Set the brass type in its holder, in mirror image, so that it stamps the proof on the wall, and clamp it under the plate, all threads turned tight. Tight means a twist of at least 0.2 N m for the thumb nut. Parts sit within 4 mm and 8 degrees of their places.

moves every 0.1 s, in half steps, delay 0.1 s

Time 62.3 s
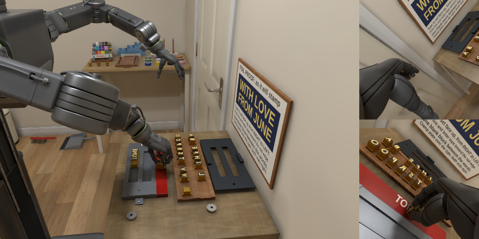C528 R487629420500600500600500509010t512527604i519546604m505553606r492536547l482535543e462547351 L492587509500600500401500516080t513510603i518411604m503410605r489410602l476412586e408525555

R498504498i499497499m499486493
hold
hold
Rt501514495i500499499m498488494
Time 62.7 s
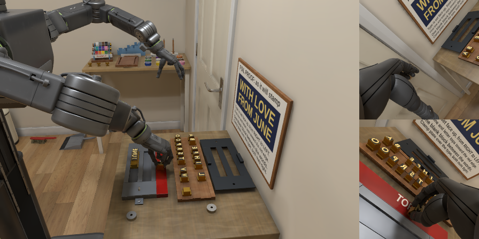C528 R487630420500600500600500509010t511527604i519546604m507553606r492536547l482535543e462548352 L492587509500600500401500516080t513510603i518411604m503410605r489410602l476412586e408525555

Rt501505499i500499500m499495499
Rt500499500i500501500m501500500
Rt500499500i500501500m501501500
Rt500498500i500503500m501502500
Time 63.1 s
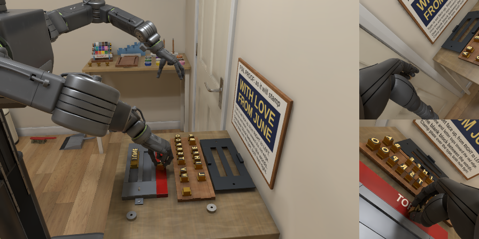C528 R487630420500600500600500509013t511525604i520546604m507555607r492536547l482535543e462548352 L492587509500600500401500516080t513510603i518411604m503410605r489410602l476412586e408525555

Rt500498500i500503500m500502500
Rt500495500i500508501m500505500r500499501l500499501
Rt501492500i500512501m499507499
Rt501494500m499505499r500498505l500498504
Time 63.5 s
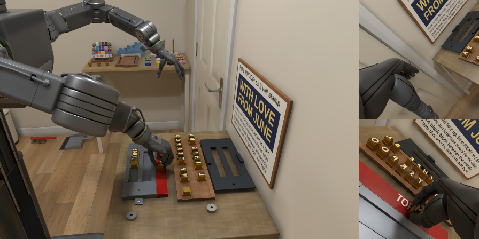C528 R487630419500600500600500509021t511522604i520552604m507559606r492536547l482535543e462548352 L492587509500600500401500516080t513510603i518411604m503410605r489410602l476412586e408525555

Ri500507500m498502499r500499504l500499503
Rt501499500i500503500l501499505
Rr500500502
Rl501499503
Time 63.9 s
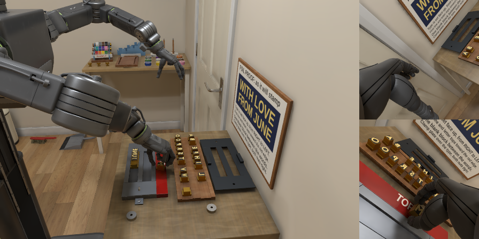C528 R487630419500600500600500509032t512517604i520561605m505562605r492534552l482533547e462548352 L492587509500600500401500516080t513510603i518411604m503410605r489410602l476412586e408525555

R498492498r500500502
R498486498l500500501
R498474498r500500502e502480498
R498468500e502478498
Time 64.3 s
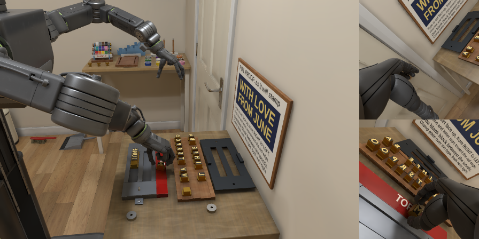C528 R487629419500600500600500509032t513517604i520561605m505562605r492534554l482533550e462547351 L492587509500600500401500516080t513510603i518411604m503410605r489410602l476412586e408525555

R498472500e502480498
R498482500r500500501e502486500
R498490498
R498494498
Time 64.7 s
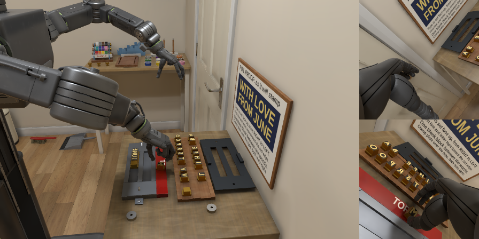C528 R487625420500600500600500509032t513517604i520561605m505562605r492534555l482533550e462544351 L492587509500600500401500516080t513510603i518411604m503410605r489410602l476412586e408525555

hold
hold
hold
R498498496500512500500
R498498494500526500500
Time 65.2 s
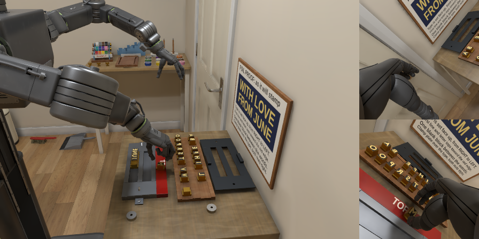C528 R487625420500600500600500509032t513517604i520561605m505562605r492534555l482533550e462544351 L492587509500600500401500516080t513510603i518411604m503410605r489410602l476412586e408525555

R498498492500536500500
R498496492500538500500e508506526
R498498494500530498500e508500522
hold
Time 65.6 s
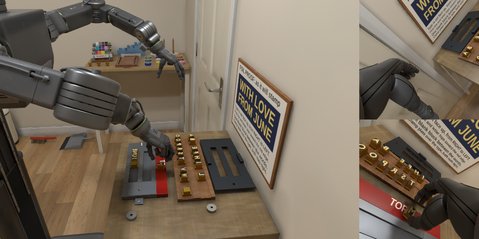C528 R487625419499600500600501493032t513517604i520561605m505562605r492534555l482533550e463545353 L492587509500600500401500516080t513510603i518411604m503410605r489410602l476412586e408525555

hold
hold
hold
hold
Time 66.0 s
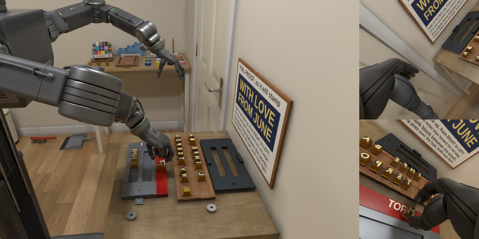C528 R487625419500600500599500486032t513517604i520561605m505562605r492534555l482533550e463545355 L492587510500600500401500516080t513510603i518411604m503410605r489410602l476412586e408525555

R498516498t500505500i500496500m500495500
R498530498
R498534498t500505500i500496500m500495500
R498526498t500504500i500496500m500495500
Rt500504500i500496500m500495500
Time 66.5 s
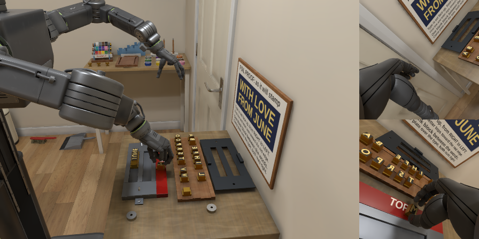C528 R487628418500600500599500486023t513521604i520557605m505557605r492534555l482533550e463547355 L492587509500600500401500516080t513510603i518411604m503410605r489410602l476412586e408525555

Rt500504500i500496500m500495500
Rt500501500i500496500m500497500
Rt500503499i500499500m500498499
Rt501512497i499496499m500495498r500500498l500500499
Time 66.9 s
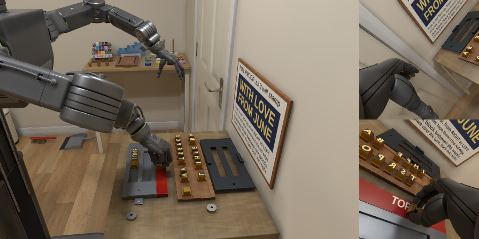C528 R487630418500600500599500486018t513523605i520554605m505553606r492534555l482533550e463548356 L492587509500600500401500516080t513510603i518411604m503410605r489410602l476412586e408525555

Rt502520493i499493497m500492496l500500498
Rt502521493i499492497m500491496r500500497l501500498
Rt502521493i499490497m499489496l501501498
R500492498r500500498l501501498
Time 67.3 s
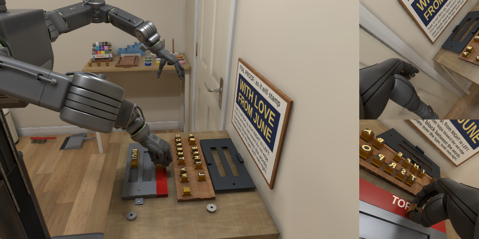C528 R487630418500600500599500486015t513525604i520553605m506553605r492534553l482533548e463548356 L492587509500600500401500516080t513510603i518411604m503410605r489410602l476412586e408525555

R498484498r500500498l500500498
R498470498r500500498l500500498e502480498
R494460498e504466498
R476456498500494500500r500500498l500500498e504458498
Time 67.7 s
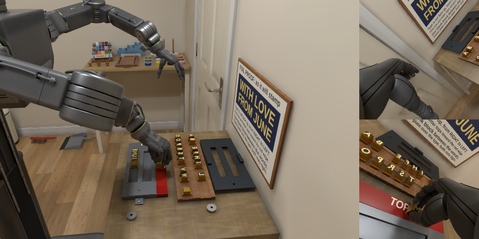C528 R487628418500600500599500486015t513526604i520553605m505552606r492534551l482533546e463547355 L492587509500600500401500516080t513510603i518411604m503410605r489410602l476412586e408525555

R452462496500486500500e502456494
R420474496500476502500e500464490
R400488494500468502500r500501498l500501499e496484488
R398510494500468500500e498504492
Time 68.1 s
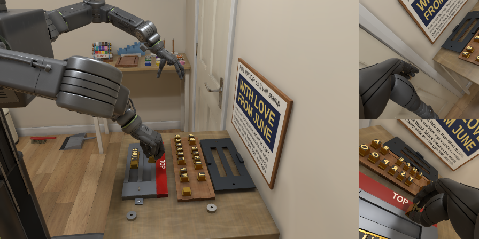C528 R479622418500600500600500494015t513526604i520553605m505552606r492534549l482533544e464541354 L492587510500600500401500516080t513510603i518411604m503410605r489410602l476412586e408525555

R412526494500472500500
R440526496
R468516496500490502500
R486506498t501520493r499501499l500501499
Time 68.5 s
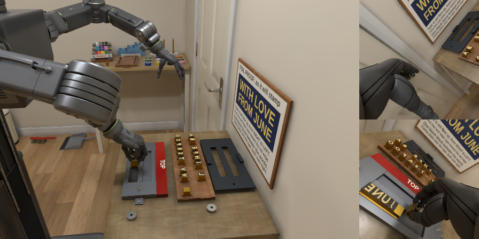C528 R466625418501600500600499508015t513526604i520553605m505552606r492535548l482534543e463543354 L492587509500600500401500516080t513510603i518411604m503410605r489410602l476412586e408525555

hold
hold
hold
R496506500500494498500
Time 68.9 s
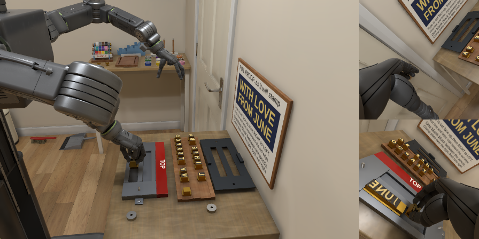C528 R465626418500600500600500509015t513526604i520553605m505552606r491536547l482535542e463543353 L492587509500600500401500516080t513510603i518411604m503410605r489410602l476412586e408525555

R496514500500488496500
R496522500
R498524500
R498524500
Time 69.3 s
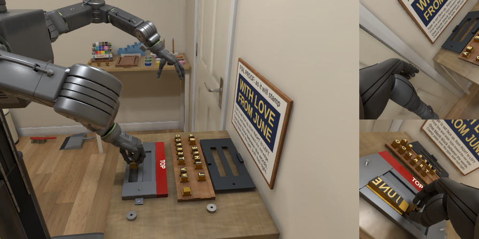C528 R465628418501600500599499514015t513526604i520553605m505552606r491536547l482535542e463544353 L492587509500600500401500516080t513510603i518411604m503410605r489410602l476412586e408525555

R498520500
R498512502
R498506504
hold
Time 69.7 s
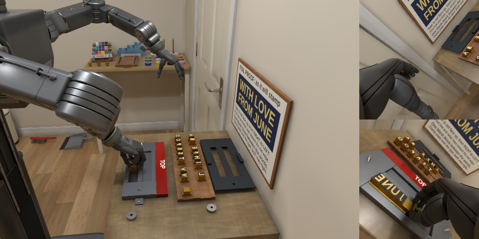C528 R465631418501600500599499515015t513526604i520553605m505552606r491536547l482535542e463547354 L492587509500600500401500516080t513510603i518411604m503410605r489410602l476412586e408525555

hold
hold
Rt501515495i499493497m500492496
Rt500505499i500497499m500497499
Rt500499500i500501500m500501500
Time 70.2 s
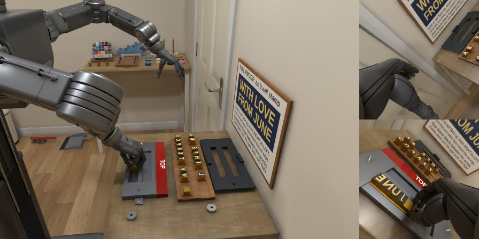C528 R465631418501600500599499515015t512525604i520553605m504552606r491536547l482535542e463548355 L492587509500600500401500516080t513510603i518411604m503410605r489410602l476412586e408525555

Rt500499500i500501500m500501500
Rt500499500i500502500m500502500
Rt500498500i500503500m500502500
Rt501495500i500506500m500506500r500499501l500499501
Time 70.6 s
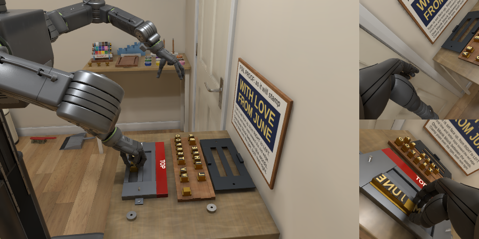C528 R465631419501600500599499515019t512523605i520555605m505555606r491536547l482535542e463548355 L492587509500600500401500516080t513510603i518411604m503410605r489410602l476412586e408525555

R498500498t501494500i500506501m500507500r500498503
Ri500504500r500499505l501498504
hold
Rr500500502l501499505
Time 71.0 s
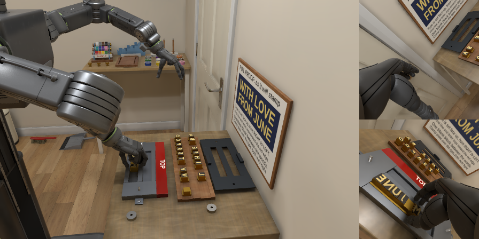C528 R465631419501600500599499515031t513517605i520561605m505561606r491534550l482534545e463548355 L492587509500600500401500516080t513510603i518411604m503410605r489410602l476412586e408525555

Rm501500499r500501503
R498498498l500500503
R498492498r500500502
R498486498r500500501
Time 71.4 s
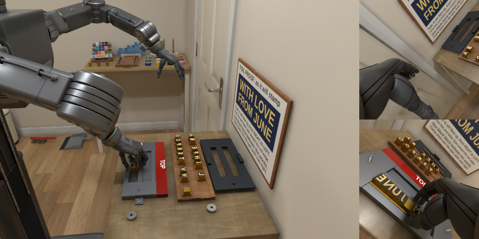C528 R465631419501600500599499515032t513517605i520561605m505562605r491535554l482533549e463548355 L492587509500600500401500516080t513510603i518411604m503410605r489410602l476412586e408525555

R498476498e502480500
R500468502r500500501
R514468514
R530476532
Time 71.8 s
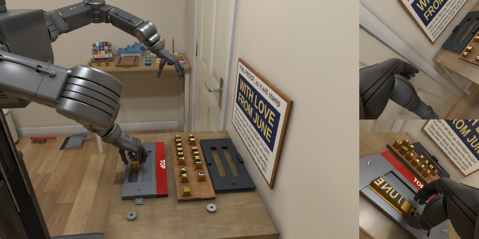C528 R465628419501600500599499515032t513517605i520561605m506562605r491534555l482533550e463545354 L492587509500600500401500516080t513510603i518411604m503410605r489410602l476412586e408525555

R554486552500502500500r500499501e514486544
R572492570500504500500e518488560
R582494582e518490572
R586496586500504500500
